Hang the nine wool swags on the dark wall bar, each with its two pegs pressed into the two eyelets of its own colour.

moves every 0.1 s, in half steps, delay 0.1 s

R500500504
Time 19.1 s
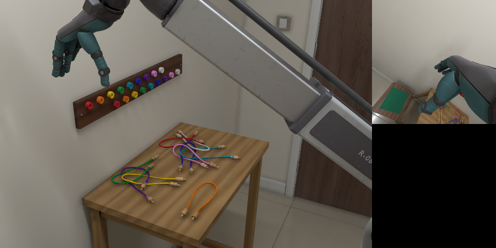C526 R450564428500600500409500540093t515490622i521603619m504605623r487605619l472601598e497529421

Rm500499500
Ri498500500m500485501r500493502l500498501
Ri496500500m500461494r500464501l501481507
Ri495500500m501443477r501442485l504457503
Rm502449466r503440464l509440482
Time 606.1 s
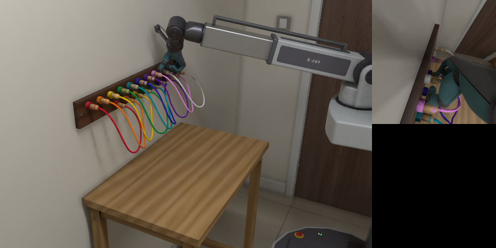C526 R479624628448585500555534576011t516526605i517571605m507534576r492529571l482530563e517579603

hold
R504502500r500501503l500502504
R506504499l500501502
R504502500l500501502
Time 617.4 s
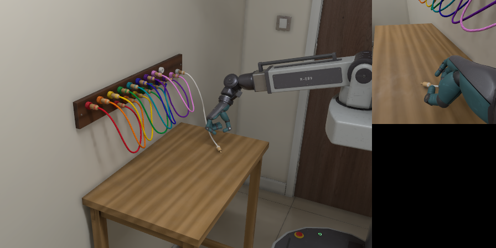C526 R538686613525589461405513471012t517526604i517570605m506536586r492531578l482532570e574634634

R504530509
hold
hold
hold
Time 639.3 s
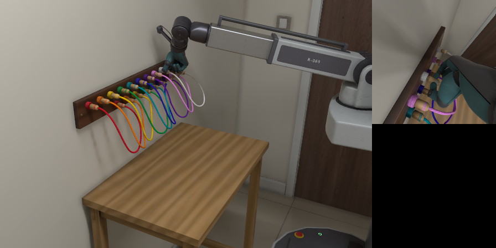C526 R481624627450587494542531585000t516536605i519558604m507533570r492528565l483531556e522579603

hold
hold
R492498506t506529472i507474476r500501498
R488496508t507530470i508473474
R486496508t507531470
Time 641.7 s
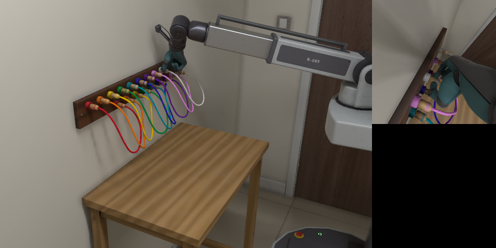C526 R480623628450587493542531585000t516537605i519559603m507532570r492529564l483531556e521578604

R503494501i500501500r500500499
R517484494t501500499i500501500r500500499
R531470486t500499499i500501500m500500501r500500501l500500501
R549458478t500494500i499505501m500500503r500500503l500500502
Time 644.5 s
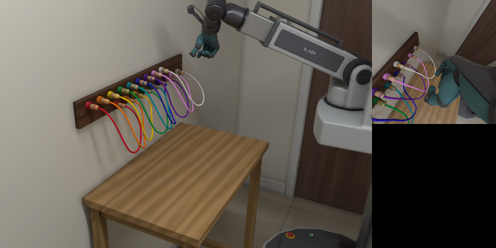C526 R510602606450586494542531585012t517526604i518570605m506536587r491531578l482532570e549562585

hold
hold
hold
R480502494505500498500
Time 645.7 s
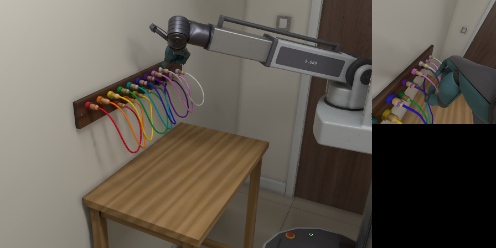C526 R482607595461588528542489590012t517526604i518570605m506536587r491531578l482532570e519573563

R428528477530498493500
R442530484524498496500
R454532490516498497500
R470530496510500498500
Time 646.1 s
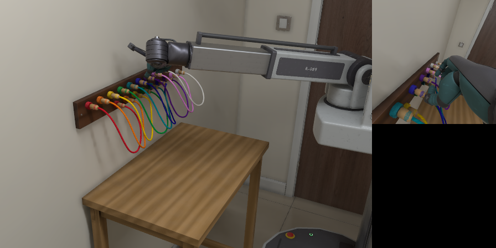C526 R468613591466582546540469586012t517526604i518570605m506536587r491531578l482532570e503585551

R481526502
R493514503
hold
hold
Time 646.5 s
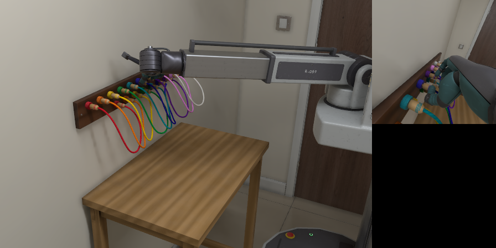C526 R465617590466581548540466585012t517526604i518570605m506536587r491531578l482532570e498591549

hold
R492516501
R486532502
R487532506
R494524507t501499500
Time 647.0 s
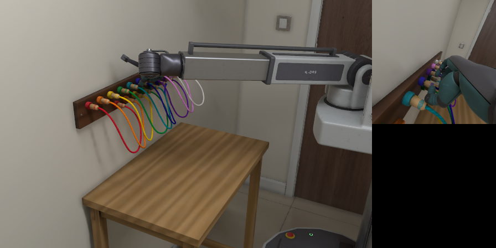C526 R464620590466581548540466585011t517527604i518570605m506536587r491531578l482532570e497594549

R496516506
R498508505
Rt501498500
hold
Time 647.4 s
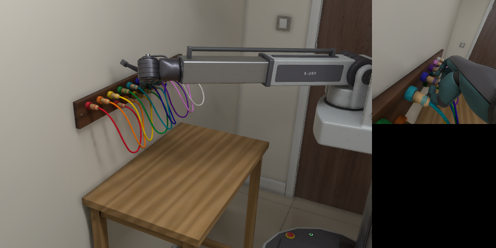C526 R463624591466581548540466585011t517527604i518570605m506536587r491531578l482532570e496597550

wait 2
R499502503t501502500i500497500
Rt500504500i500496500
Ri500496500
Rt500503501i501496500
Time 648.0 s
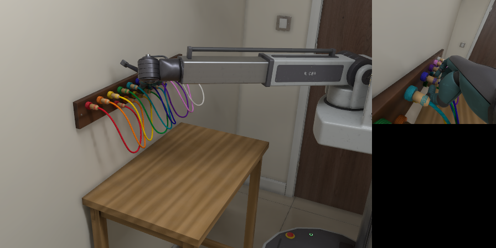C526 R463624591466581548540466585009t517528604i518568605m506536587r491531578l482532570e496597550

Rt500502500i500495499
Rt500502500i500495499
Rt500502500i500495499
Rt500503500i500496499
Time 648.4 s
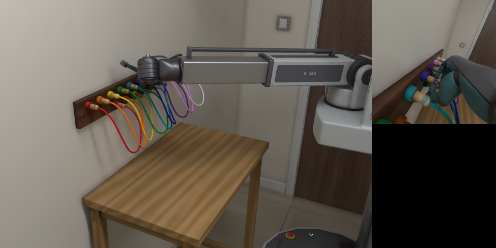C526 R463624591466581548540466585003t517531604i518562604m506536587r491531578l482532570e496597550

Rt500503500i500501500
Rt500499500i500499500
Rt501504497i501494497m500499498r500499497l501500499
Rt501509494i502488493m500498496r500499496l501499496
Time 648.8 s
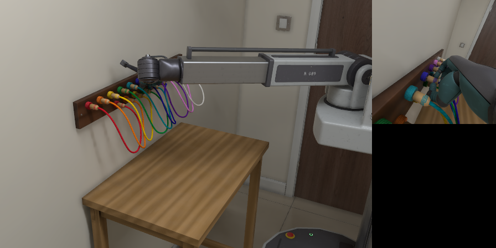C526 R463624591466581548540466585001t517533604i518561605m506536587r491531578l482532570e496597550

Rt502513493i503486491m500498496l502499496
Rm500498496r500499496l502499496
Rt501514493i503487492m500498496r500499496l502500496
Rm501499496r500499496l501499496
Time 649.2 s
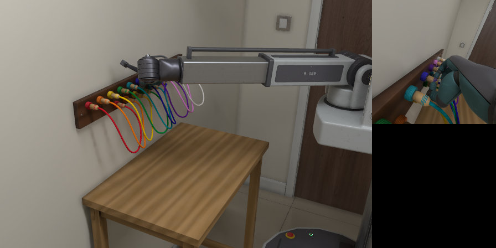C526 R463624591466581548540466585000t518535603i519559603m506534582r491530574l483531565e496597550

Rm501499496r500499496l501499496
Rm500499496r500499496l500500496
Rm500499496r500499496
Rm500499496r500499496
Rm500499496r500500496l500501498
Rm500500497r500500496
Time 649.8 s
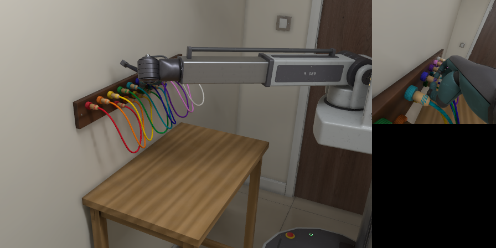C526 R463624591466581548540466585000t518535604i519559604m507532574r492528568l483531559e496597550

R500500504
R501500506m500501498r500500497
hold
hold
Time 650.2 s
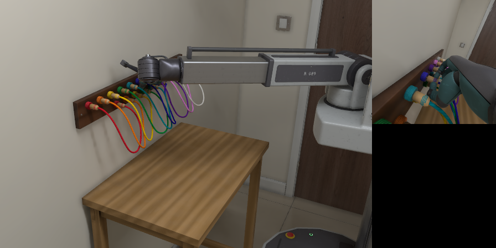C526 R463624591466581548540466585000t517535604i519559604m507532571r492529565l483531557e496597550

hold
R498498505t503521485i505480484r500501498l501500502
R494498505t505529475i508473474
R492498506t505530475l501500501
R490498507t506531473i507473474r500500498
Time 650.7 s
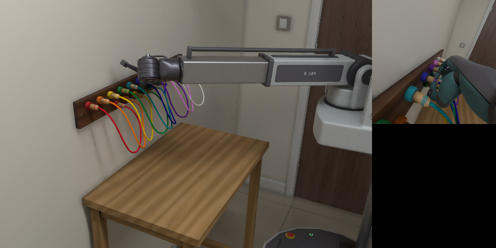C526 R463624591466581548540466585000t517535604i519558603m507532571r492529565l483531557e496597550

R488498508i507473475m500500499
R486500508t507530472
R487500510
R485498511
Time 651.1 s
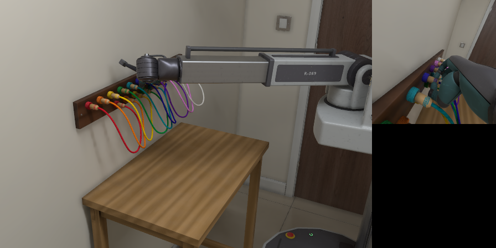C526 R462624591466581548540466585000t515537605i519559603m507533570r492529565l483531557e495597550

Ri508472473
R485500511
hold
hold
R498500505
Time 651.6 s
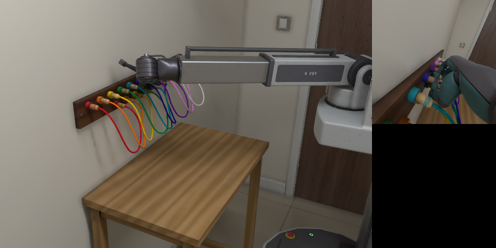C526 R462623591466581548540466585000t514537604i519559603m507533570r492529565l483531557e494597550

R507502501
R509502500
hold
hold
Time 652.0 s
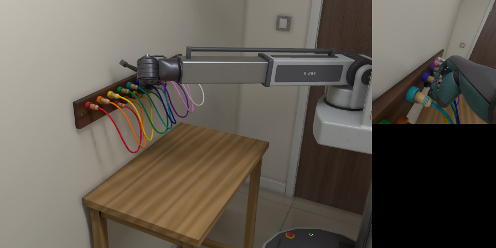C526 R462624591466581548540466585000t516536605i519559603m507533570r492529565l483531557e496597550

R503498503500500500500
hold
Rt504525481i505477482
R503498503t501510494i502491495r500500499l500499500
R502498504t500499500i500501500r500500501l501500500
R499498503r499500500l500500501
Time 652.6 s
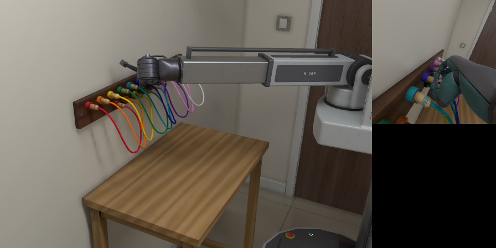C526 R462624591466581548540466585000t516536605i520559603m507532570r492529565l483531556e496597550

R499498503t500499499r500500499l500501500
R502492504t500499499i499500500r500500499
R502482504t500497500i499502500
R503466503t500493501i499506501m500500503r500500503l500499504
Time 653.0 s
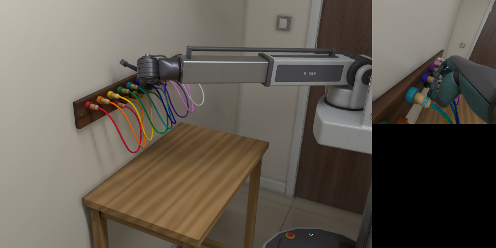C526 R462623591466581548540466585000t516534605i519561603m507532570r492529565l483532556e496596550

R506452499t501497499i500502501m500502505r500501505l500500505
R523438492t501496498i500503501m500502506r499501505
R540432482t500497499i499504501m500502506r499502505l500501505
R562438472m499502511r499502505l499501505
